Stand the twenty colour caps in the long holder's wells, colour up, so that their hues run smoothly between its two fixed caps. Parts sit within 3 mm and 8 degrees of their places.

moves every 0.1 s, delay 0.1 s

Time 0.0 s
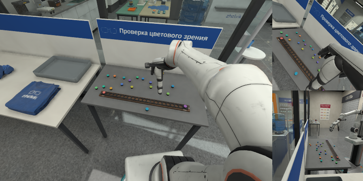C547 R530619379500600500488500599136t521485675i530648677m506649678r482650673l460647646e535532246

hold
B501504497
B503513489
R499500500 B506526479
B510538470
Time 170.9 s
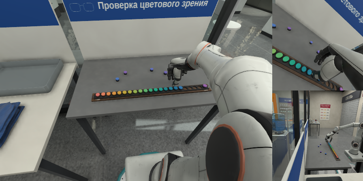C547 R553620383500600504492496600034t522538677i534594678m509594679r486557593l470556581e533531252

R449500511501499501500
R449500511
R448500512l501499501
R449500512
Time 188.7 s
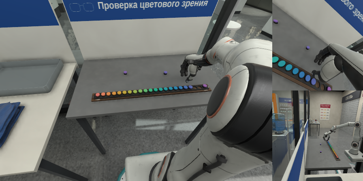C547 R576620394500600504491496599034t521539677i534594678m509594678r486557589l470555583e539530269

R465499543r500500503l500500501
R465503542r500500503l500500501
R467506539r500500503
R472512532502499500500
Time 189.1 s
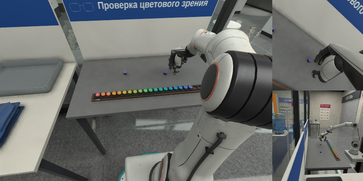C547 R561621412500600503490497599034t521539677i534594678m509594678r486557593l469555584e541532280

R481516523
R490516512
R497513503501499501500
R500507498
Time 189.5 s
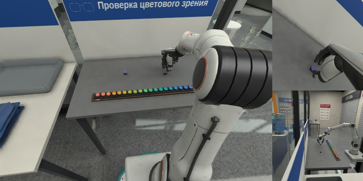C547 R554627421500600504489496599034t521539677i534594678m509594678r486557594l469555585e542534289

hold
hold
hold
R501506500t500503500i500496500m500497500
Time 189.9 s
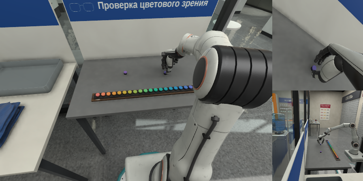C547 R554629420500600504488496599034t521539677i534594678m509594678r486557594l469555585e542534289

R501512500t500505500i500494500m500495500
R500512499i500494500m500495500
R500505499t500504500i500494500m500495500
R500501499t500504500i500494500m500495500
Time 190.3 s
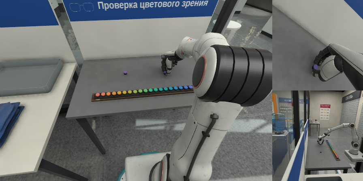C547 R554633421499600504488496599024t522544677i534588678m509589678r486557594l469555585e542535291

Rt500504500i500494500m500495500
Rt500499500i500498500m500495500
Rm500495500
Rm500494500
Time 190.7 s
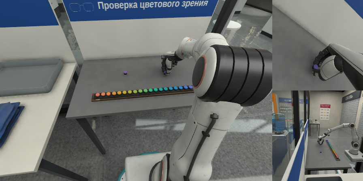C547 R554633421499600504488496599018t521544677i534584679m509583678r486557594l469555585e542535291

Rt500506499i499496499m500500499r500500499
Rt500511497i499494498m500500498r500500496l501501497
Rt500508499i499496499m500501499l501501496
Rt501507499m500498499r500500496
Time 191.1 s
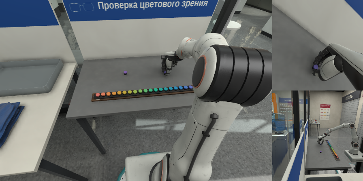C547 R554633421499600504488496599016t521546676i534582678m509583678r486557591l470556583e542535291

Ri499495499m500497499r500500496l501501496
R500498499t502508498r500500496
R500492499i499494498r500501496l500501497
R501484498r500501496l500501497
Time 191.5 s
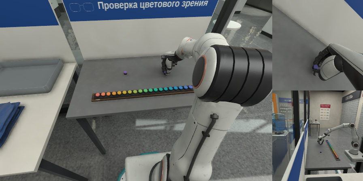C547 R554633421499600504488496599015t521546677i534583679m509583678r486557587l470557578e542535291

R510475490m500497499r499501496l500501497
R520472480r499501496l500501497
R528477472t502509497m500496498l500501497
R534486467t502510497i499494498r500502498
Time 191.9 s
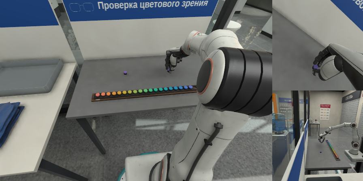C547 R560623415500600505488495599015t521546677i534582679m509583678r486558582l469559574e542533285

R537493464i499493498r500502498
R537497464
R538500463r499502499
R537501464499500500500
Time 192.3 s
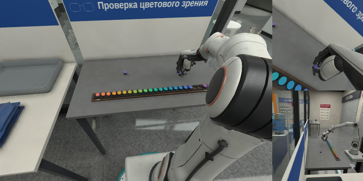C547 R575620400499600505488495599015t521546676i534582679m509582677r486560580l469559573e542531275

R536502465
R534504467
R527510473
R519514481
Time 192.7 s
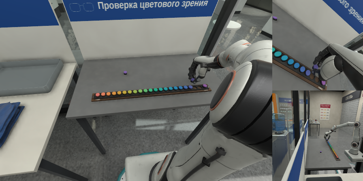C547 R591621386499600506489494599015t521546676i534582679m509582677r485561580l469559572e541531270

R510515490
R503512496
R500507499
hold
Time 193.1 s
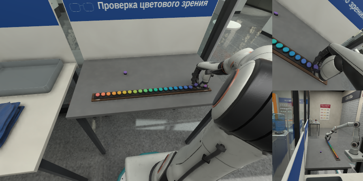C547 R594627382499600505488495599015t521546676i534582679m509582677r485561580l469559572e542531271

hold
hold
R500503499
R500507499
R500508499
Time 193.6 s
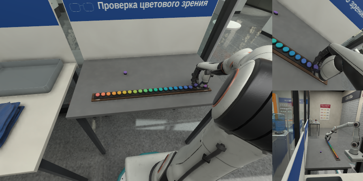C547 R594628382500600504488496599015t521546676i534582679m509582677r485561580l469559572e542531271

R500505500
R500503500
hold
hold
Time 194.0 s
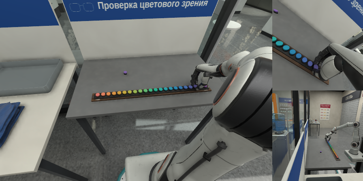C547 R594630382499600504488496599015t521546676i534582679m509582677r485561580l469559572e543531272

hold
Rt501505499i499496499m500499500
R500499499500499500500t500499500i500499500m500499500
Ri500501500m500501500
R500500500500498500500t500499500i500502500m500502500
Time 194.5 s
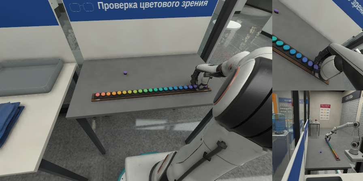C547 R594630382499600504488496599017t521545677i534583679m509583678r485561580l469559572e543531272

Rt500498500i500503500m500503500
R500499499500499500500t500497500i500503500m500503500
R500499499500499500500t500492500i500513500m500509500r500497504l501498503
R499498500500499500500t500495500i499511499r500498504l501496505
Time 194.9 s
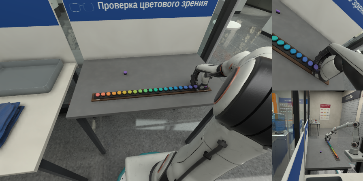C547 R595631382499600504486496599023t521542677i534586679m509586678r485561580l469559573e544531273

R499491500t500498500i499506499r500497509l501498507
R497482500m500502500r500500506l500499505
R483477505r500499504l501500503
R467478511r500500503l501500502
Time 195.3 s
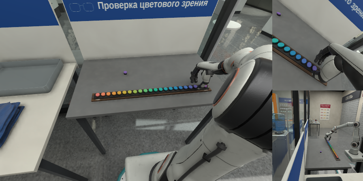C547 R593625382499600504485495599035t521538677i533595678m509594678r486558589l469556580e543531272

R455485515r500500503l501500502
R451493516r500500503l500500503
R449498517r500500503
R449499517501501500500r500499502l501500502
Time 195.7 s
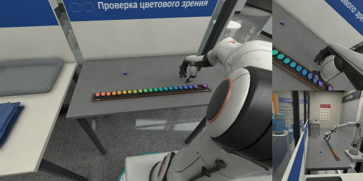C547 R574620389500600504485496599035t521538677i533595678m509594678r486558592l469556583e538530267

R449499517l501500501
R449499516
R448500517
R448500517
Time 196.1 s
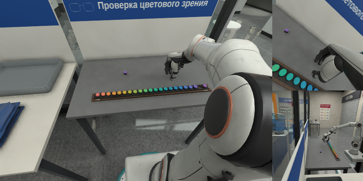C547 R551620397500600504486496599035t521538677i533595678m509594678r486557594l470556584e537530265

R449499517
R450499517501501501500
R449499517
R449500517
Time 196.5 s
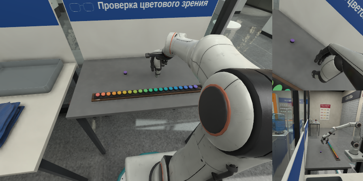C547 R529620404500600504487496599035t521538677i533595678m509594678r486557594l470556584e536530269

R449499517
R449500517
R449500516
R450500516
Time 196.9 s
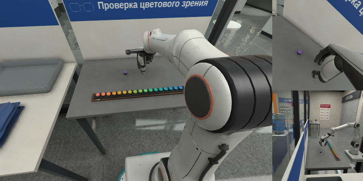C547 R507620412500600504487496599035t521538677i533595678m509594678r486557594l470556584e534531277

R450502517501501501500
R453505516
R462512512
R474516508
